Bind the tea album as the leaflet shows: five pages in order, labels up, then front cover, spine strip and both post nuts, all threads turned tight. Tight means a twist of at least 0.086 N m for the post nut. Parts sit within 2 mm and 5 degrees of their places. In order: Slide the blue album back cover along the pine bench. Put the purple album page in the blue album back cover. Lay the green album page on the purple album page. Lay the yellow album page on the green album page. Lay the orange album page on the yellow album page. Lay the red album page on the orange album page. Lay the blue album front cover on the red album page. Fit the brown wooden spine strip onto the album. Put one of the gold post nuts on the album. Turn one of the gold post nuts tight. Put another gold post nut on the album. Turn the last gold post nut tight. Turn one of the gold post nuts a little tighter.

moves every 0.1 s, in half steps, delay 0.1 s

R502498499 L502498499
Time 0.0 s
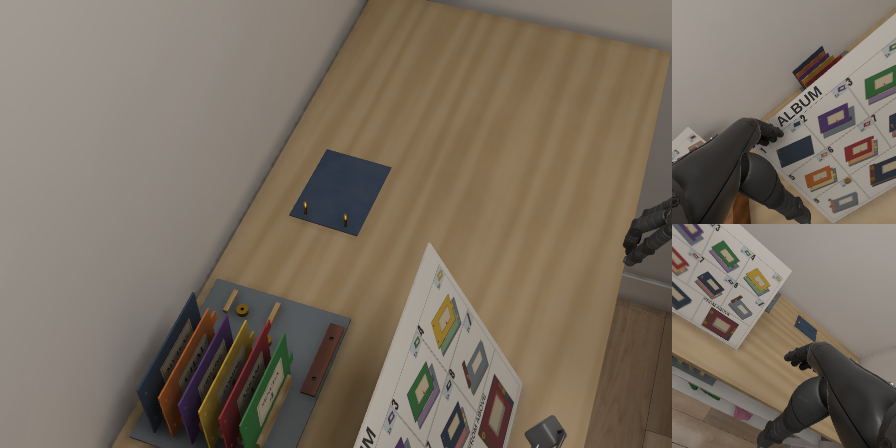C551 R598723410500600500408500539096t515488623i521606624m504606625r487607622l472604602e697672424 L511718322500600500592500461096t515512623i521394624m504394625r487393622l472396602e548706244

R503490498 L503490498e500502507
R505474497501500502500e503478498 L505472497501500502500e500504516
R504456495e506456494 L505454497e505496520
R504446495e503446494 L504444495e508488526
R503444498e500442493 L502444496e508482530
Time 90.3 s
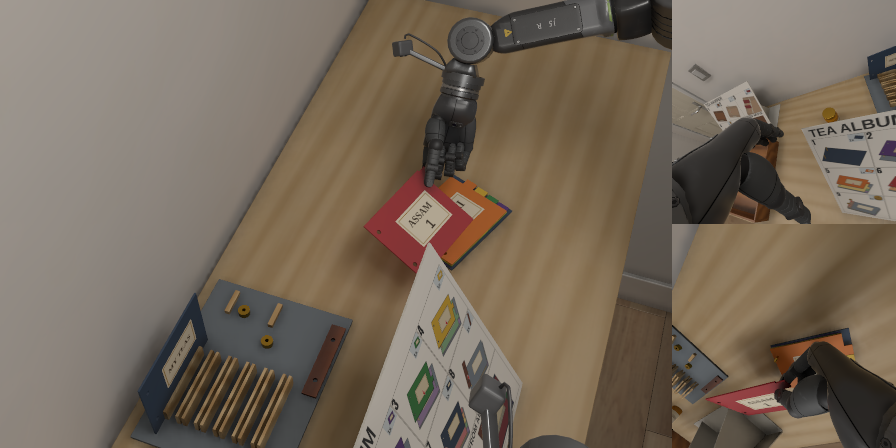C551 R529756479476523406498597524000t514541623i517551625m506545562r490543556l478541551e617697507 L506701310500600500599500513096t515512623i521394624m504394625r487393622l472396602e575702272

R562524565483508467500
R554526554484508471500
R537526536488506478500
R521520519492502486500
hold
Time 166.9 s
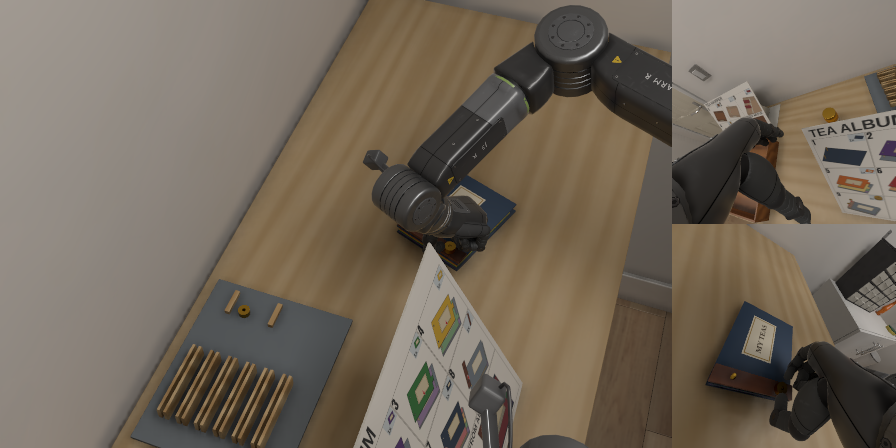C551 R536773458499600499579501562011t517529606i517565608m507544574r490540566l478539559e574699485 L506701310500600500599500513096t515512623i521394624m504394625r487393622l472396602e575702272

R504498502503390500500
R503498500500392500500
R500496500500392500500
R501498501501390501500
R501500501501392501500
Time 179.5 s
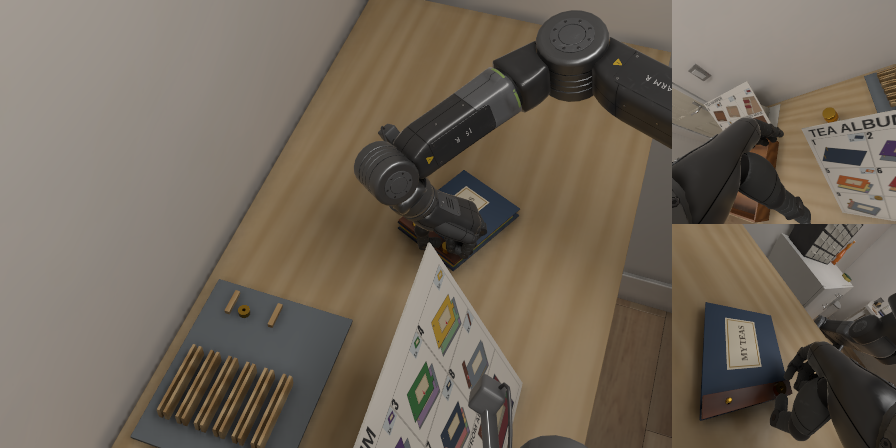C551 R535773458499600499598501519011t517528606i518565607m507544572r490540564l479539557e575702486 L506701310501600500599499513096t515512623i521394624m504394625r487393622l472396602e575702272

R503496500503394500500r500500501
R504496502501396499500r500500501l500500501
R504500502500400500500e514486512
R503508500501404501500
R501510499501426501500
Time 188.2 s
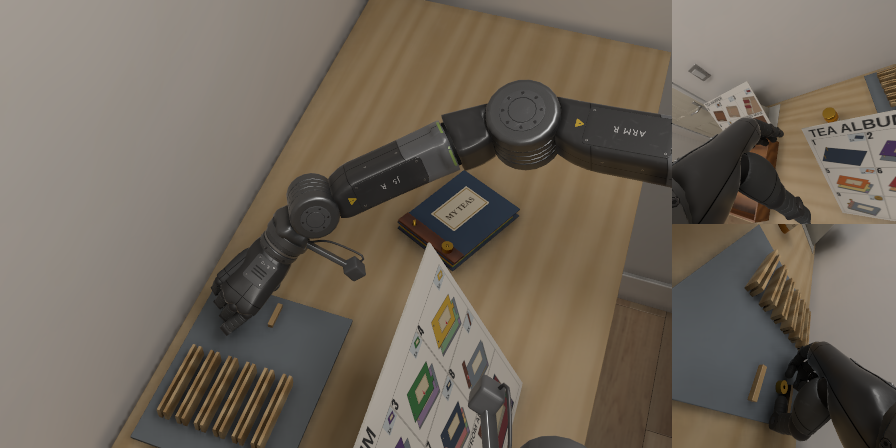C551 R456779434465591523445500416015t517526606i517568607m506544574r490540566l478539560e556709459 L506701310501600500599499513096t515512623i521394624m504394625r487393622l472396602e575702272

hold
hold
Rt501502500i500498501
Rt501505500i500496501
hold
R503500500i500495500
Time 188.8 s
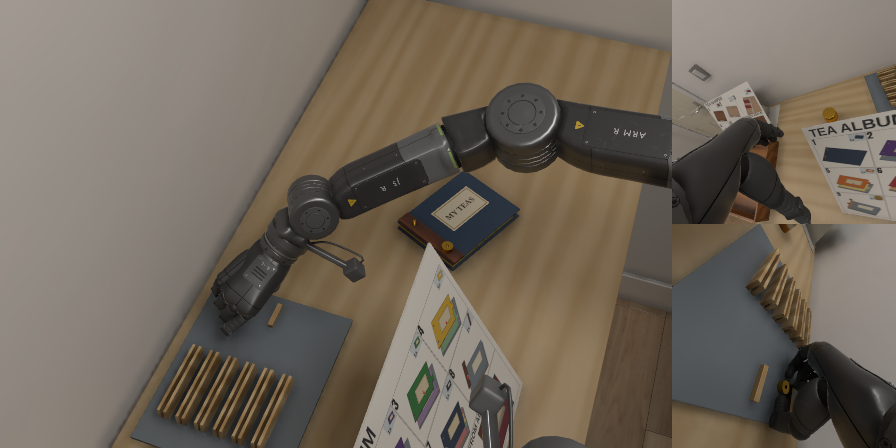C551 R456779434465591523445500416013t517527606i517567608m506544574r490540566l478539560e556709459 L506701310500600500599500513096t515512623i521394624m504394625r487393622l472396602e575702272

Rt500502500i501495500
Ri501495500
Rt500502500i501495500
Rt500498500i500499500
Rt500502499i500498499m500500499r500500499l500500499
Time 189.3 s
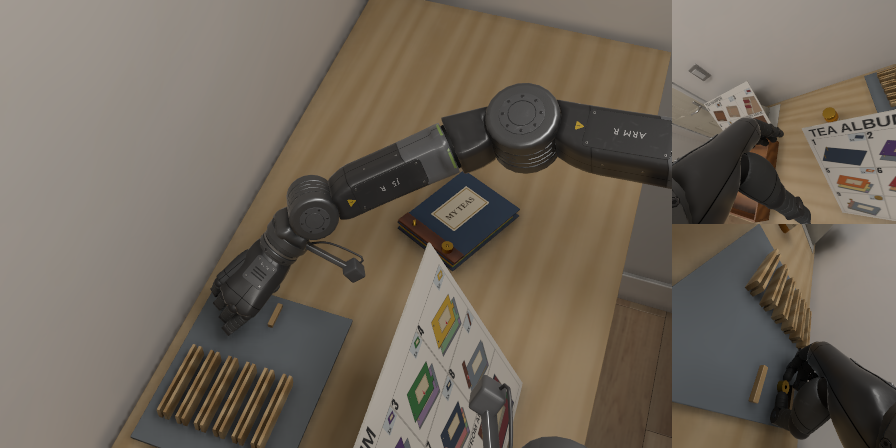C551 R456779434465591523445500416006t517531606i518561608m506543574r490540566l478539560e556709459 L506701310500600500599499513096t515512623i521394624m504394625r487393622l472396602e575702272

Rt501505497i501495497m501500497r500500497l501500497
Rt501507497i501494497
Rm500500497r500500497l501501497
Rt501507498i501493498m500500497r500500497
Rm500500497l500500498
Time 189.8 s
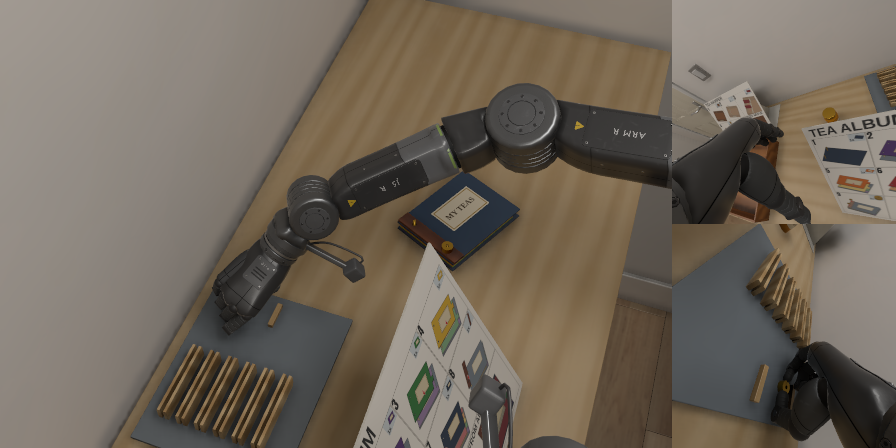C551 R456779434465591523445500416005t518532605i518560606m507544571r490540563l479540556e556709459 L506701310500600500599500513096t515512623i521394624m504394625r487393622l472396602e575702272

R503498500m500500497r500500497l500500498
R503492500t501507497m500500497l500500498
R501486501m500500497r500501497l500501498
R501480501t501506497i501494497m500500497l500501498
R504474499t500503498i500496498m500501498l500501498
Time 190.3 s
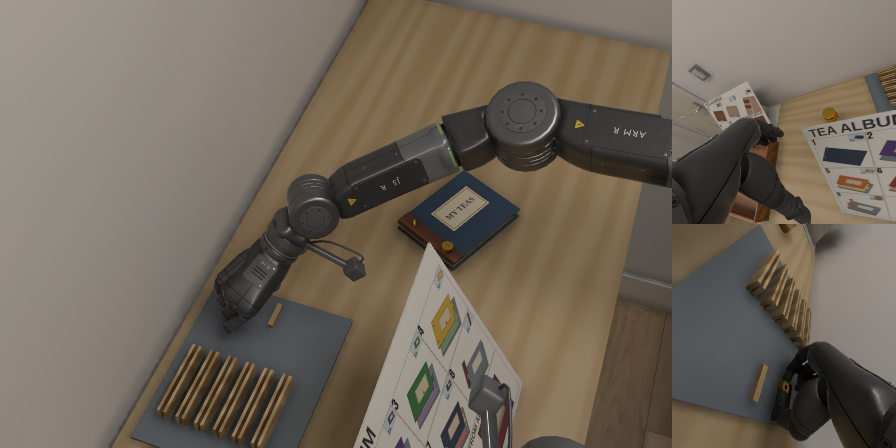C551 R456779434465591523445500416004t518532606i518560608m507544566r490540558l479540553e556709459 L506701310501600500599499513096t515512623i521394624m504394625r487393622l472396602e575702272

R514464503500494500500t500502499i500497499r499502499
R526458513500484500500m500501500
R554460531500468500500m500500501r500501500l500500501
R581464545500456500500r500500501
R596470555500448500500t500503498i501495498
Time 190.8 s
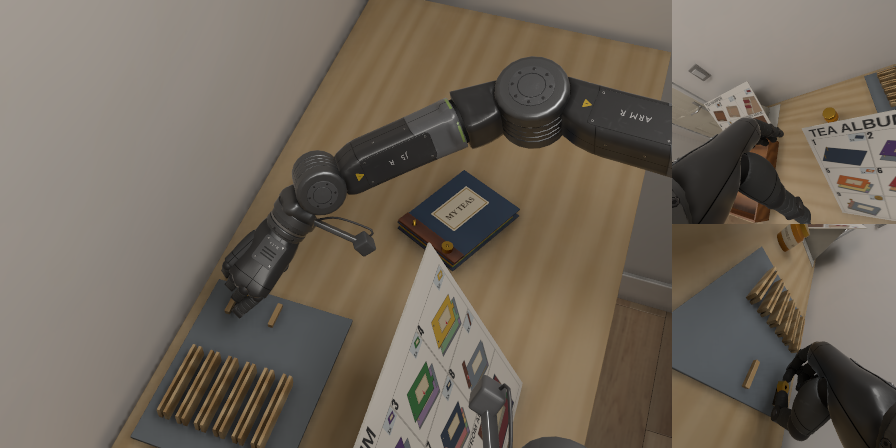C551 R461771437462591519455500411005t518532606i518561608m506545564r490542557l478541552e561704468 L506701310500600500599499513096t515512623i521394624m504394625r487393622l472396602e576702272

R599476555500446500500t500504497i501495497m500500499r500501499l501500499
R598484554499444499500t500505497i501494497
R592488551499444499500t500506497i501493497
R586492548500444497500
R581496545500444497500m500501499
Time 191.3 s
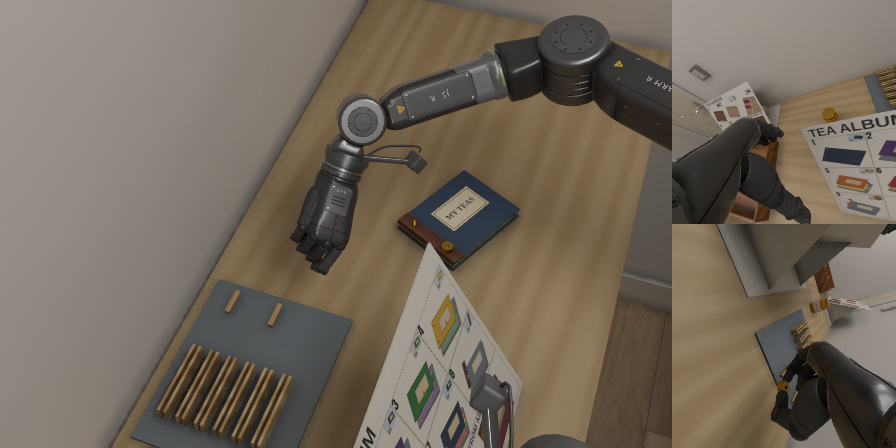C551 R486765451457590500502501400005t518533606i518560608m507544564r490543556l479541551e577705487 L506701310500600500599500513096t515512623i521394624m504394625r487393622l472396602e575702272

R578498542499442499500e515498513
R574500540499444499500l500501500
R567500536500444497500
R561504533501444499500
R554506528501442499500
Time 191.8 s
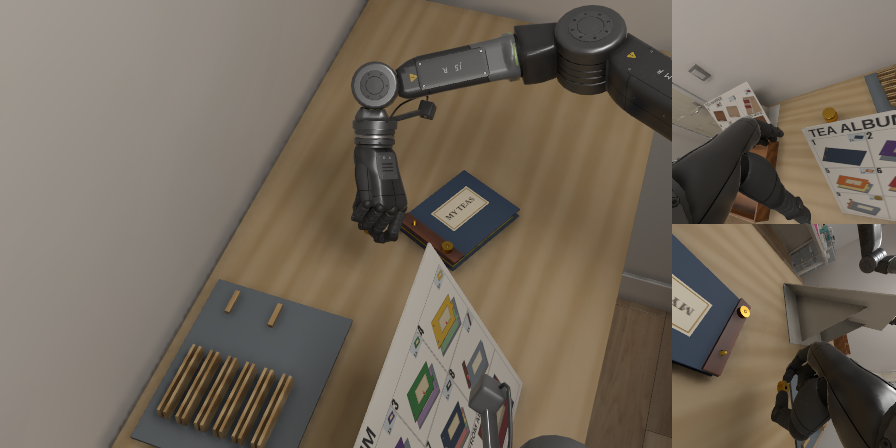C551 R505765461463590479550500413005t518533606i518560608m506545563r490543556l478542551e582705492 L506701310500600500599500513096t515512623i521394624m504394625r487393622l472396602e575702272

R549506525500444497500
R542506521500444497500
R538508519501444499500
R534510515501442499500
R528512512501442499500
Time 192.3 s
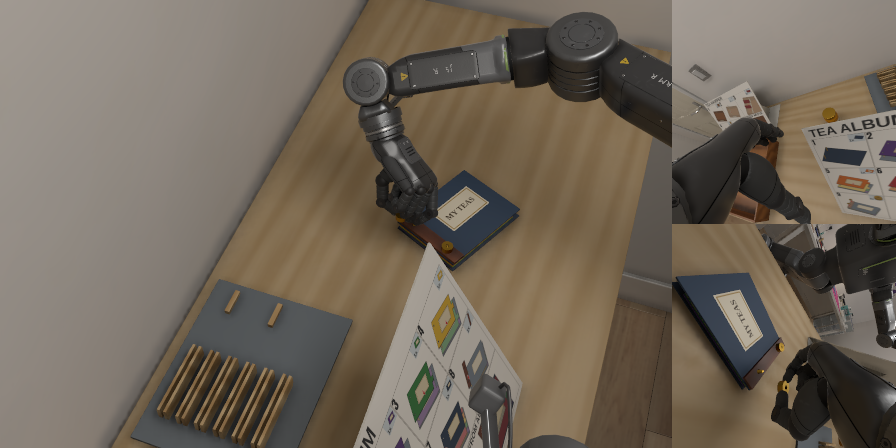C551 R517767467478590464586500448005t518533606i518560608m506545563r490543556l478542551e579706489 L506701310500600500599500513096t515512623i521394624m504394625r487393622l472396602e575702272

R518512508501444499500
R513510505501446499500
R510508502501456499500
R507506502501468499500
R506502500500484500500i501494497
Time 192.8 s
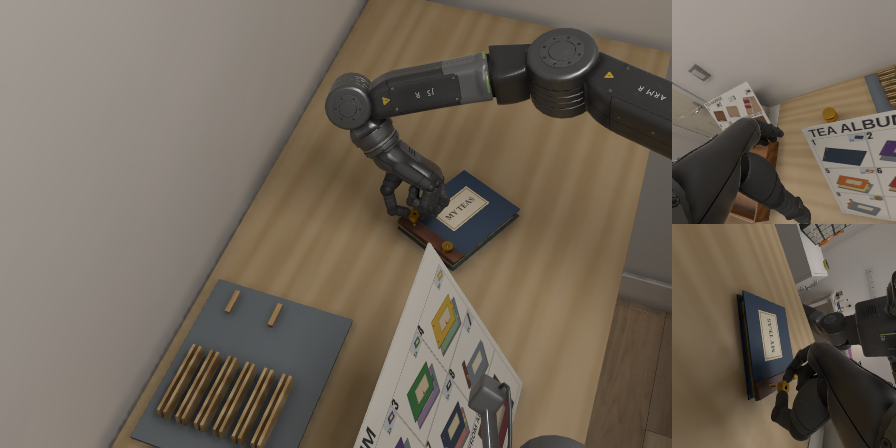C551 R523770470498591458600500494005t518533606i518560608m506545563r490543556l478542551e572707483 L506701310501600500599499513096t515512623i521394624m504394625r487393622l472396602e575702272

Rt501503498i501496498
Rt500502499i500497498m500499501l500499500
Ri501497498r500500501l500499501
Rm500499502r500499501
hold
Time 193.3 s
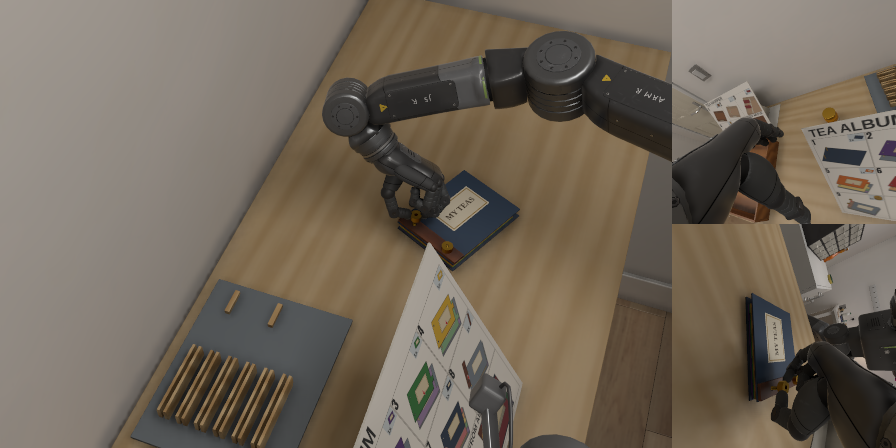C551 R523771470501591457600500501005t518532606i518561608m507545563r490543557l478541551e571707482 L506701310500600500599500513096t515512623i521394624m504394625r487393622l472396602e575702272

hold
R502496496
hold
hold
hold
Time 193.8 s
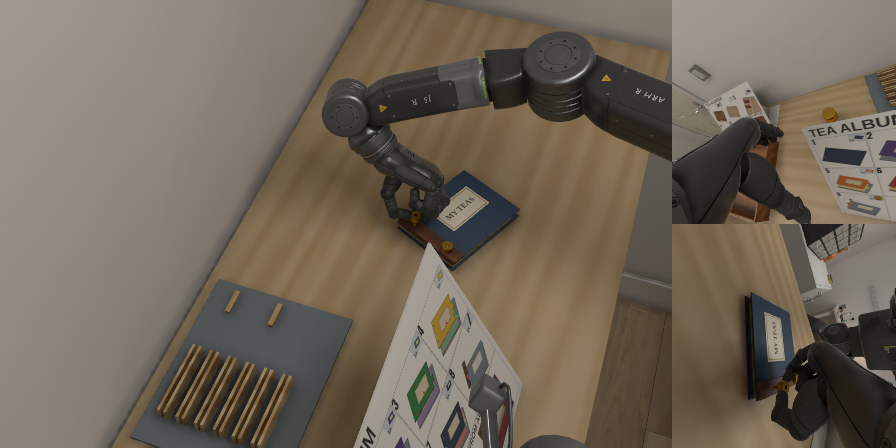C551 R523771470501591458600500501005t518532606i519561607m506544565r490542557l478541552e571707481 L506701310500600500599500513096t515512623i521394624m504394625r487393622l472396602e575702272

R501498499501504501500
R501498499501512501500
R501498501500520500500
R501498501500524500500
R503498500500522500500
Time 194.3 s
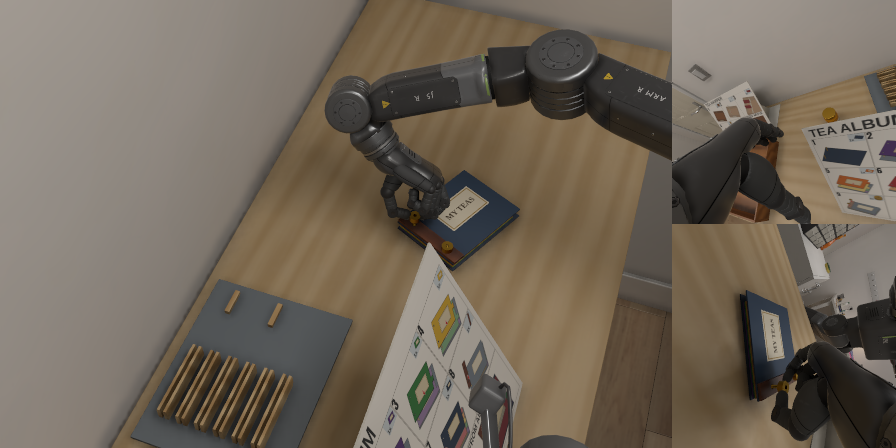C551 R523771470496591458600500491005t518532606i519561607m506544565r490542557l478541552e572708483 L506701310500600500599500513096t515512623i521394624m504394625r487393622l472396602e575702272

R503498500500516500500
hold
hold
hold
R503500497500502500500
R503504497
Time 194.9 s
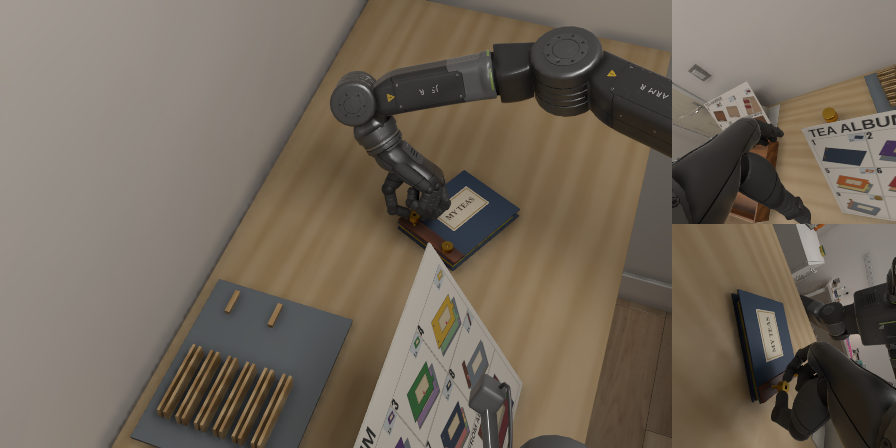C551 R523771470492591459598500482005t518532606i519561607m506544565r490542557l478541552e574708485 L506701310500600500599500513096t515512623i521394624m504394625r487393622l472396602e575702272

R503504497
R501504499
R501504499
R501504499
R503502497
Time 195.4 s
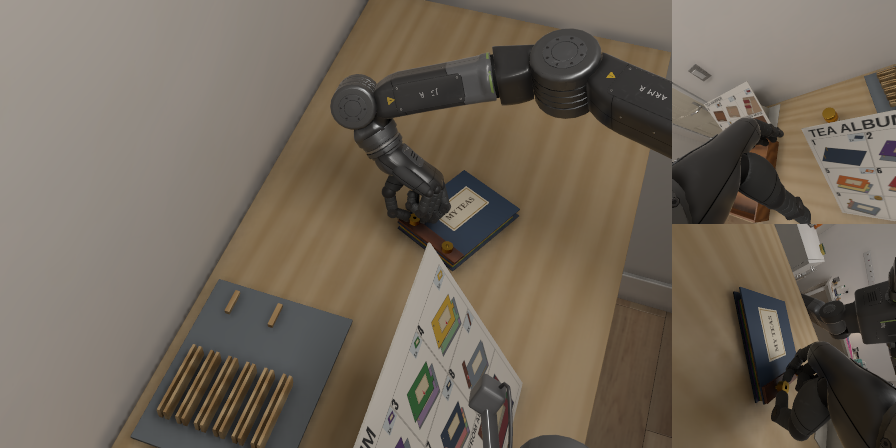C551 R523773470492591459598500481005t518532606i519561607m506544565r490542557l478541552e574709484 L506701310500600500599500513096t515512623i521394624m504394625r487393622l472396602e575702272

R504502499501502501500
R504500499501506501500
R503498500500514500500
R501498499500528500500t501503498e515494516
R503498497500542500500t501502498i500497499
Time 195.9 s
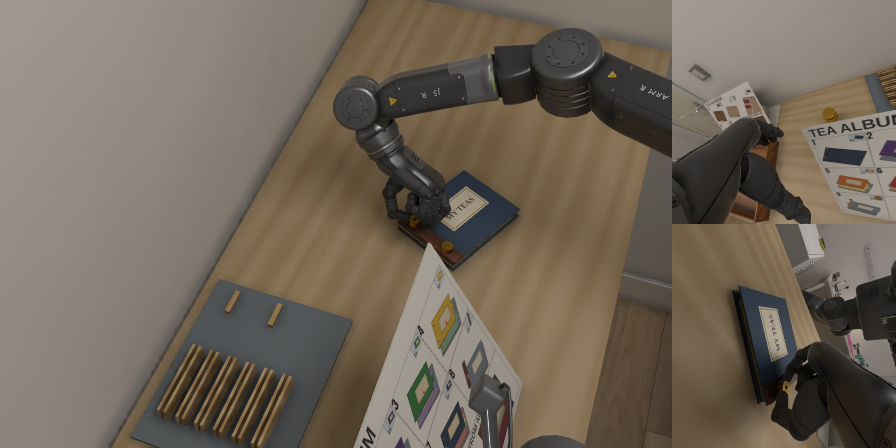C551 R523774470490591459597500476005t517532606i519560607m506544565r490542557l478541552e575709485 L506701310500600500599500513096t515512623i521394624m504394625r487393622l472396602e575702272

R504498499500558500500
R503498500499572501500t501503498i500496499
R503498500499582501500t501504498i501495498m500501499r500501499
R501498499499586501500t501505498i501494498l500500499
R501498499499588501500m500501498
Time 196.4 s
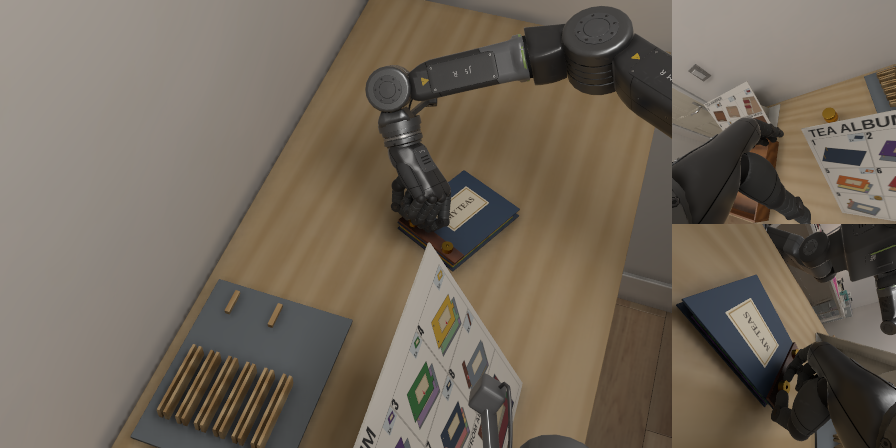C551 R522774470470591471570500429005t518533606i518560607m506544564r490542557l478541552e589707496 L506701310500600500599500513096t515512623i521394624m504394625r487393622l472396602e575702272

R501498499499588501500t501506497i501493497m500500499
R501498499500590500500r499500499
R503498500501588501500l501501500
R503498500501580501500
R503498500499574501500
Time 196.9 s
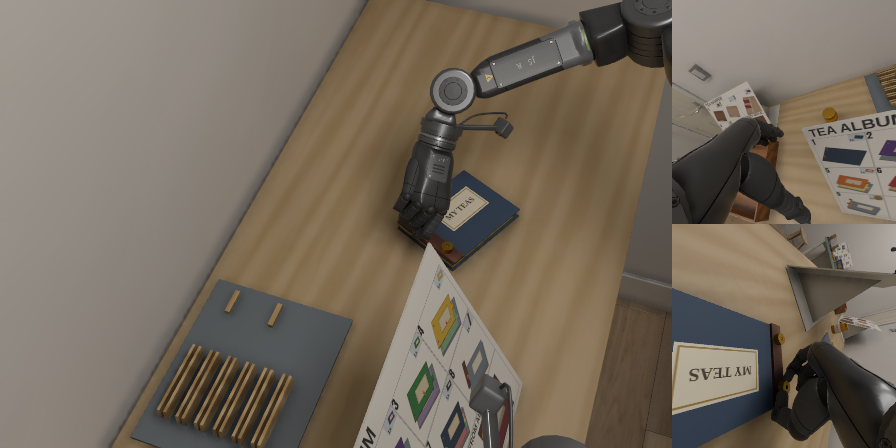C551 R521774471458591502498501400005t518533606i518560607m506545563r490543556l478542551e610703505 L506701310501600500599499513096t515512623i521394624m504394625r487393622l472396602e575702272

R501498499499560501500
R501498499500546503500
R501498499500528503500
Ri501494498
Rt501503499i501496499
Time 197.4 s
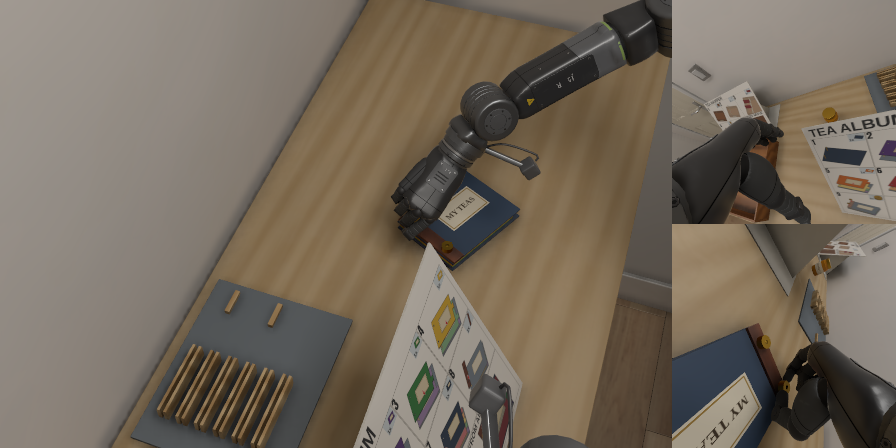C551 R521774472463591521452500412005t518533606i518560607m506545563r489543556l478542551e617702507 L506701310501600500599499513096t515512623i521394624m504394625r487393622l472396602e575702272

Rt501502499i501497499
Rm500500501r500500501l500499501
R501498499t500501499i500498499
R501498499500498500500t500501500i500499500m500500499r500500499l500501500
R503494500500488497500t500499500i500501500m500500499r500500499l500501499
R501488501497468489500t500498500i500501500
R500484500493448481500t500497501i500502500
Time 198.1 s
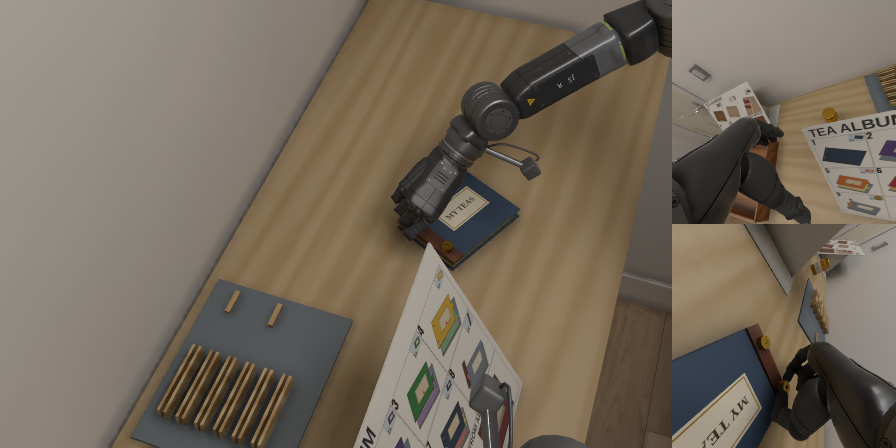C551 R522774472463591520454501411006t518532606i518562607m506545563r490543556l478542551e617702507 L506701310500600500599500513096t515512623i521394624m504394625r487393622l472396602e575702272

R499486496495420477500t500497500i500502500
R500490494498400477500m500500501l501500501e393512469
R500494494502392476500i499502500m500499505r500498504l501498503
R499494496506390475500i499501500m500498507r500499504l501498506
R502498496513390476500m500499507r500499507l500499503
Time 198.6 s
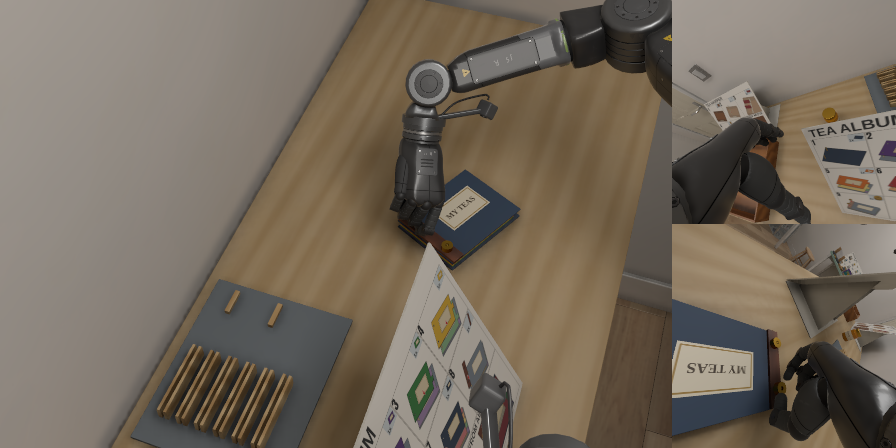C551 R522772471476597495524501403011t518529606i518564608m506545565r490542557l478542552e597704500 L506701310500600500599500513096t515512623i521394624m504394625r487393622l472396602e575702272

R504496496516390479500m500500506r500499505l501498503
R506496497522392482500r500499504l501499503
R504498499524390488500r500500502l501499503
R503498500517390495500m500500501r500500502e456484456
R503496500509388497500l500500501
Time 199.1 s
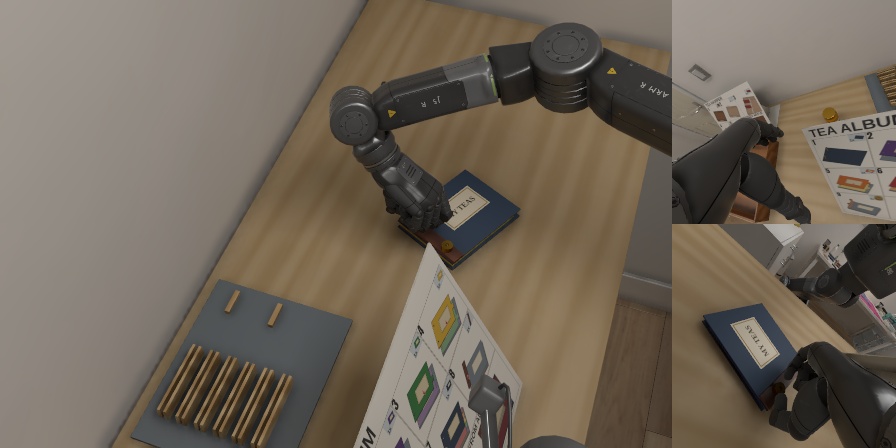C551 R523773471498600497594501467011t518529606i517565608m507544573r490540565l479539558e572706483 L506701310500600500599500513096t515512623i521394624m504394625r487393622l472396602e575702272

R504496502504388499500l500500501e490466490
R504498502503390500500
R503498500501390501500
R503498500501392501500
R503496500501392499500
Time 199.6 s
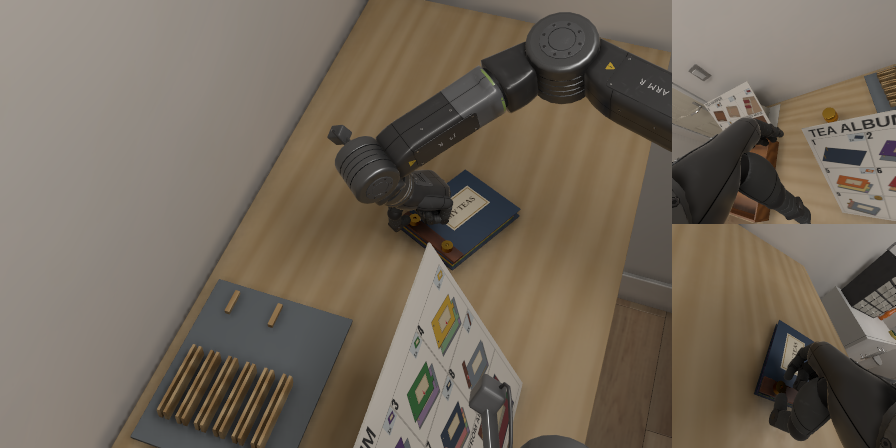C551 R523773471500600500578500562010t518529606i517565608m507543574r490540566l478539559e571699482 L506701310500600500599500513096t515512623i521394624m504394625r487393622l472396602e575702272

R503496500501392499500
R503498500500392500500
R501498501500392500500
R501498501500392500500
R501498501500392500500
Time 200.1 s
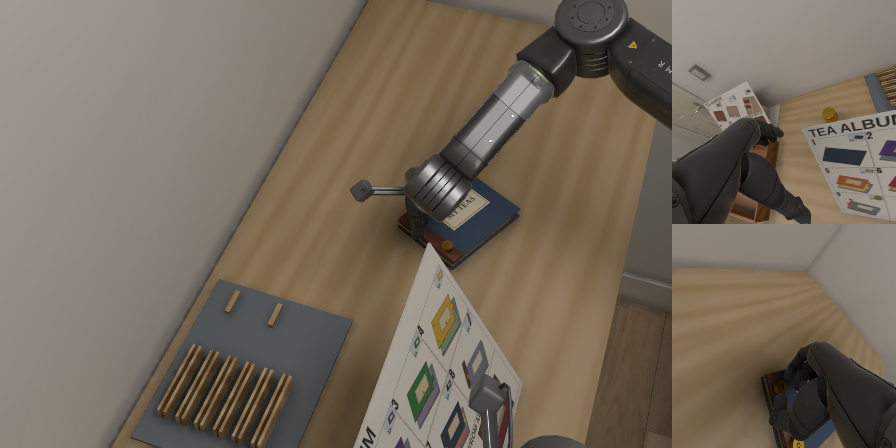C551 R523773472500600500492500600010t518529606i517565608m507543574r490540566l478539559e583697492 L506701310501600500599499513096t515512623i521394624m504394625r487393622l472396602e575702272

R500504500500400503500
R500508500500414503500
R501506499500450500500
R501502499500482500500
hold
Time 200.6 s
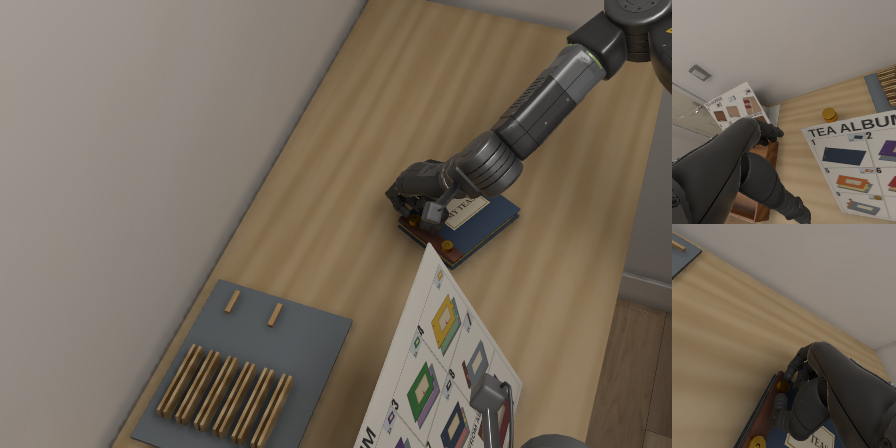C551 R523774472500600501423500564010t518529606i517565608m507543574r490540566l478539559e601699502 L507701310500600500599500513096t515512623i521394624m504394625r487393622l472396602e575702272

hold
hold
hold
R503496500
R503498500
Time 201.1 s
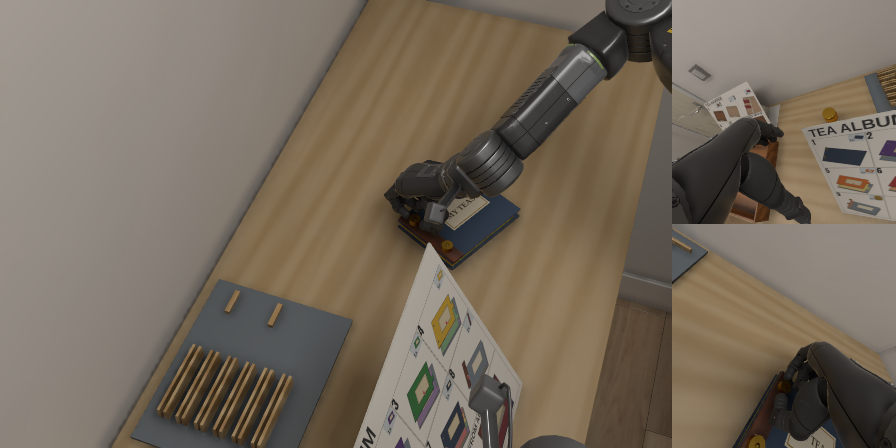C551 R523774472500600501423500563010t518529606i517565608m507543574r490540566l478539559e602699502 L506701310500600500599499513096t515512623i521394624m504394625r487393622l472396602e575702272

R503498500
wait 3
R500498500t500505500i501495500
R499498501499502501500
R500498500499504501500i501495500
R503498500500508500500t500498500
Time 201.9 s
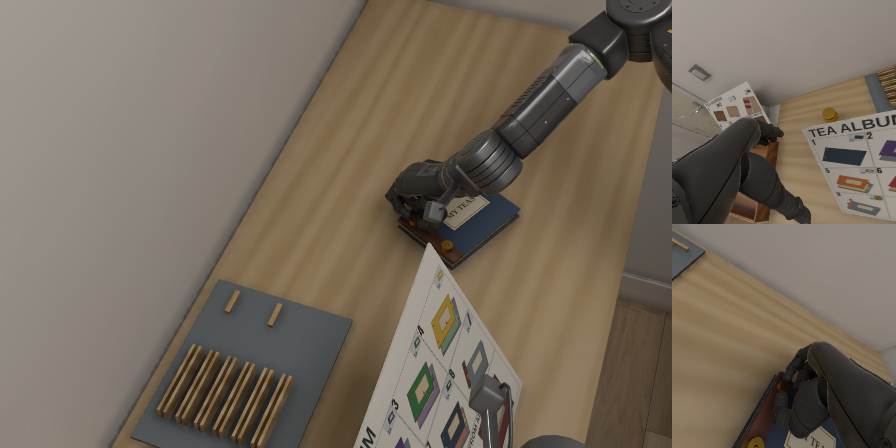C551 R523775473500600500424500564005t518532607i518561608m507543574r490540566l478539559e602699502 L506701310500600500599500513096t515512623i521394624m504394625r487393622l472396602e575702272

R501498499500520500500t500501498i500497498r500500499
R501498499500534500500t500505497i500494497m500500497r500500497l501501498
R503498497500554500500t501509496i501492496e448486477
R503498497500574500500m500500497r500500497l501501497
R503500497501590499500t501509497i502491496m500500497r500500497
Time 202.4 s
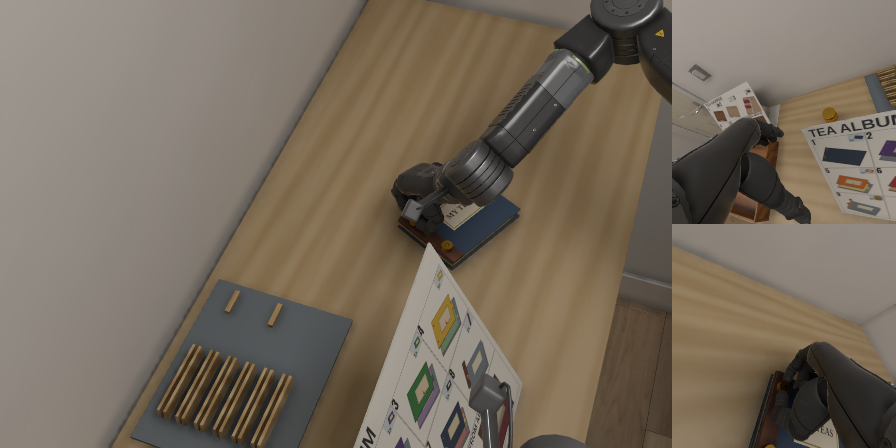C551 R523775473500600499447500585004t518532606i518560607m507544571r490540564l479540558e596698500 L506701310500600500599500513096t515512623i521394624m504394625r487393622l472396602e575702272

R502500496501600499500m500500497l500500498
R502500496500606500500m500500497r500500497l500500498
R502500496500608500500e436506450
R500500497499608499500m500500497r500501497l500501498
R500500497499610499500
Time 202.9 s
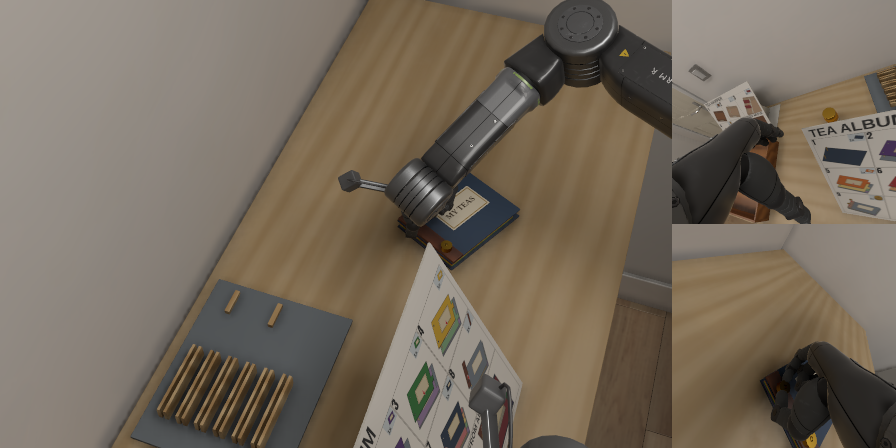C551 R523775472500600500536500593004t518533606i519560608m507544567r490540560l479540554e577698488 L506701310500600500599500513096t515512623i521394624m504394625r487393622l472396602e575702272

R500500497500606500500t501509496m500500497r500501497l500501498
R500500497500608500500
R500500497499610501500
R500500500499608501500m500501499r500501499l500501499
R500500500499608501500e497514497
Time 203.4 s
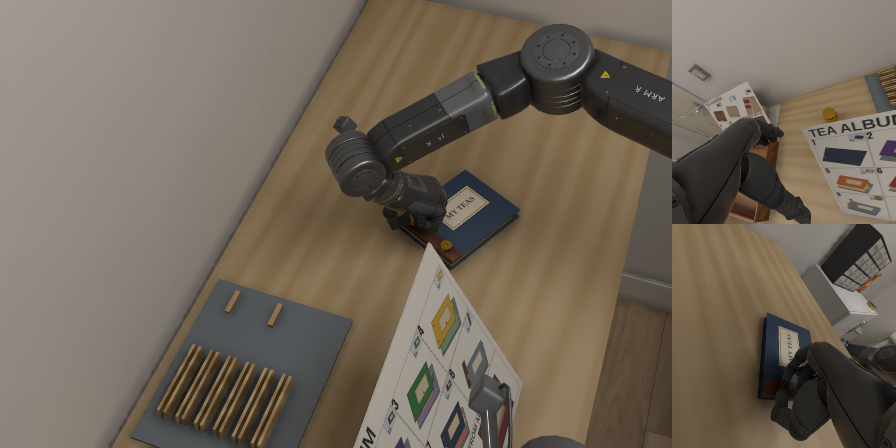C551 R523775471500600501597500522004t518533606i519560608m507544563r490542557l478541552e569703480 L506701310500600500599500513096t515512623i521394624m504394625r487393622l472396602e575702272

R500500500499606501500
R500500500499608501500
R500500500499610501500
R501502501499608501500
R501500501501608501500
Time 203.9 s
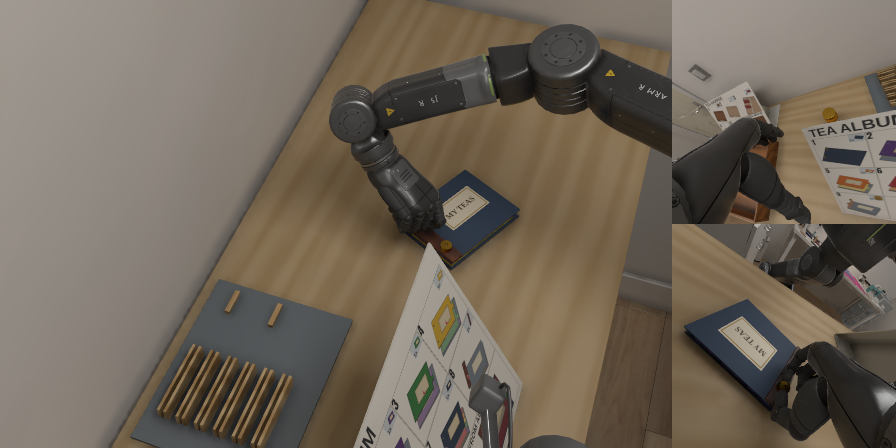C551 R522775471500600500574500432005t518533606i519560608m507545563r490542556l478542551e573706484 L506701310500600500599500513096t515512623i521394624m504394625r487393622l472396602e575702272

R500500503501608501500
R503500503499608501500
R503500503499602501500
R503500503500594503500
R501500501500572503500
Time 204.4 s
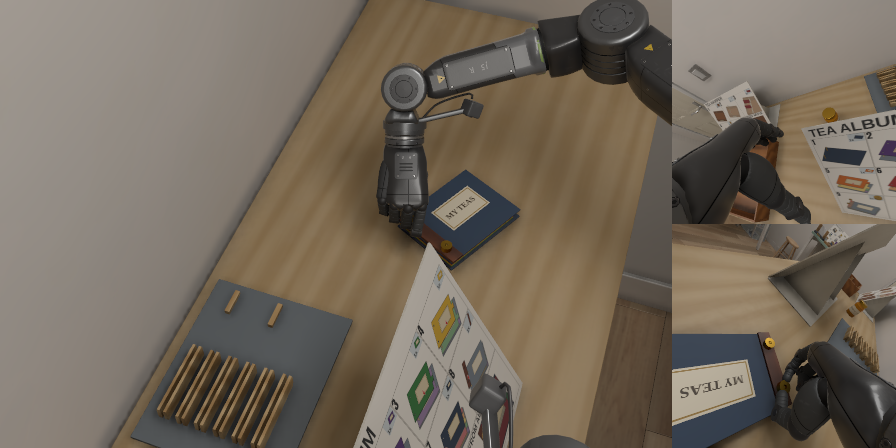C551 R522775472501600500489500401005t518533606i519560608m507545563r490542556l478542551e592705498 L506701310500600500599500513096t515512623i521394624m504394625r487393622l472396602e575702272

R503500500500550503500
R503500500501526501500
hold
hold
R503498500500498500500t501507497i501493496r500501500
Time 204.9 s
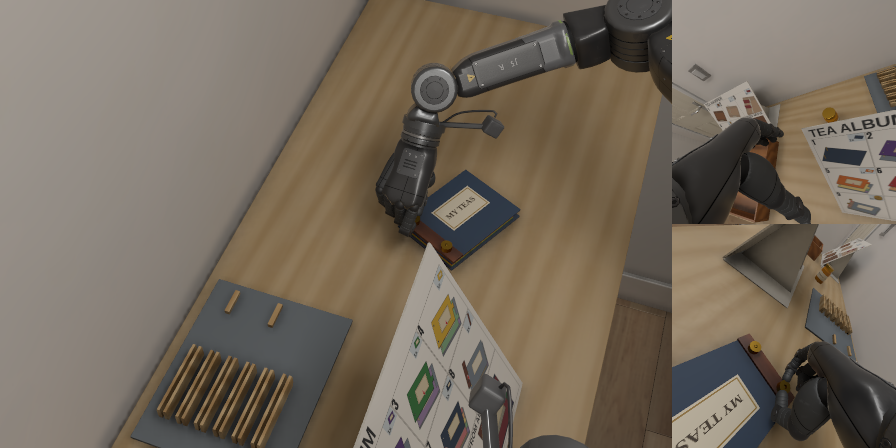C551 R522775472500600500459500409005t518533606i519560608m507545563r490542556l478542551e602704502 L506701310501600500599499513096t515512623i521394624m504394625r487393622l472396602e575702272

R504494499500492500500t500502499i500497499r500501500
R503486497501468501500t500499500i500501500r500499500
R503480497501440501500t500498500i500501500r500499500e454496480
R502482496501412501500t500498500i500502500
R500490497501392501500t500497500i500504500m500499502r500500502l500499501
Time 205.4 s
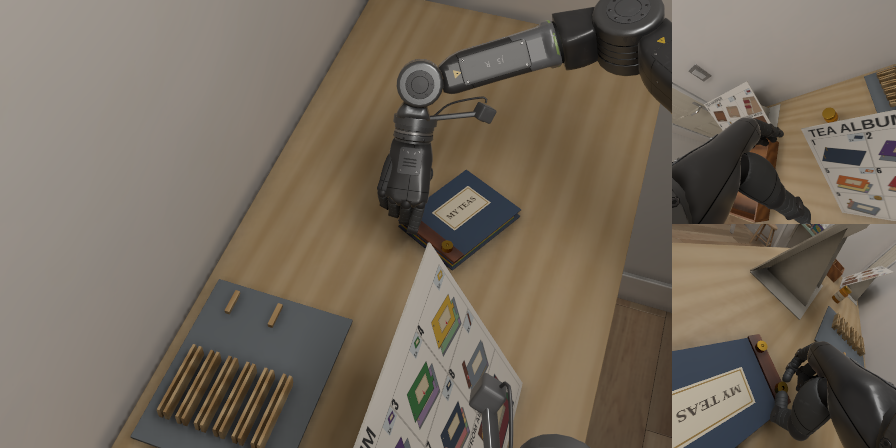C551 R523773472500600500488500401007t518531606i519561608m507545563r490542556l478542551e597704501 L506701310500600500599500513096t515512623i521394624m504394625r487393622l472396602e575702272

R502496496500384500500i499504500m500499506r500500504l501498503
R503498494501380499500t499499500m500498507r500499503l501498506
R504498496501382499500m500500506r500499506l500499504
R506496497501380499500m500500505
R504496499503380500500m500501504r500499505l500500502e455488455
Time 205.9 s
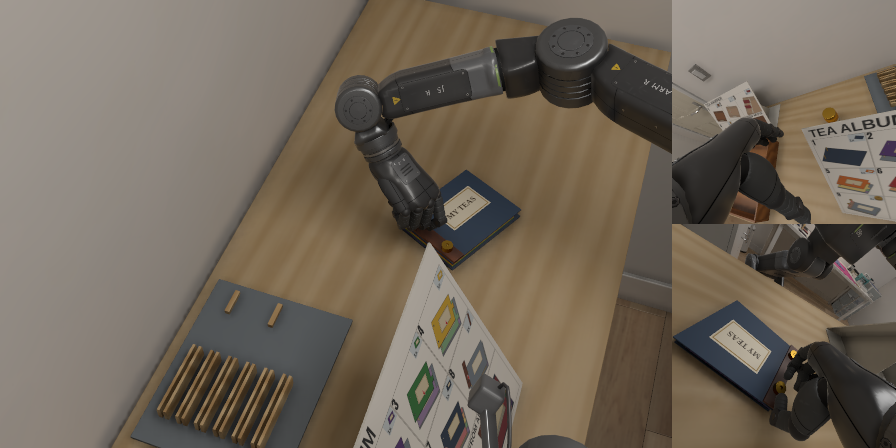C551 R523772471499600499580500440010t517529606i518565608m507543571r490541562l478540556e576706487 L506701310500600500599500513096t515512623i521394624m504394625r487393622l472396602e575703272

R504498499503382500500r500500502
R504498499503380500500r500500502
R504498499503382500500l501500501e493470496
R503496500503384500500
R504496502501384499500
